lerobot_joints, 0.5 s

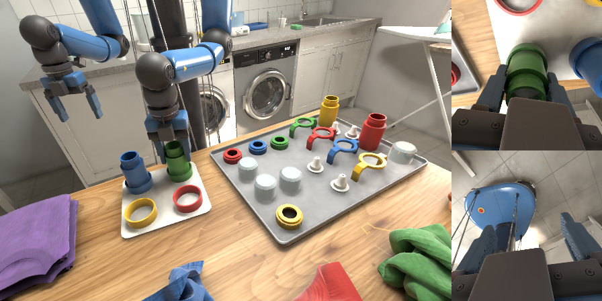R joints 9 -21 133 0 -112 -9, 289 -250 146, 0 0 -100, 0 -100 0, 94. L joints -25 8 91 0 -99 25, 447 42 71, 0 0 -100, 0 -100 0, 55. Torso joints 772. Base. Camera 928 167 423, -81 1 -58, 7 100 -7
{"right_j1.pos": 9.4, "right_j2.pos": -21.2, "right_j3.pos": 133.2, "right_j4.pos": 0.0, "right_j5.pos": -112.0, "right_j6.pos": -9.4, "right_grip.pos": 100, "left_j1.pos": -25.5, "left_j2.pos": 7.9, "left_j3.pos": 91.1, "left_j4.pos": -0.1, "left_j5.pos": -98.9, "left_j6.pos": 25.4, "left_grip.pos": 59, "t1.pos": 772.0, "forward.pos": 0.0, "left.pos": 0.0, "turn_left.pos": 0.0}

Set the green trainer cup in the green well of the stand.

{"right_j1.pos": 9.4, "right_j2.pos": -21.2, "right_j3.pos": 133.2, "right_j4.pos": 0.0, "right_j5.pos": -112.0, "right_j6.pos": -9.4, "right_grip.pos": 100, "left_j1.pos": -25.5, "left_j2.pos": 7.9, "left_j3.pos": 91.0, "left_j4.pos": -0.1, "left_j5.pos": -98.9, "left_j6.pos": 25.4, "left_grip.pos": 76, "t1.pos": 771.9, "forward.pos": 0.3, "left.pos": -0.1, "turn_left.pos": 0.0}
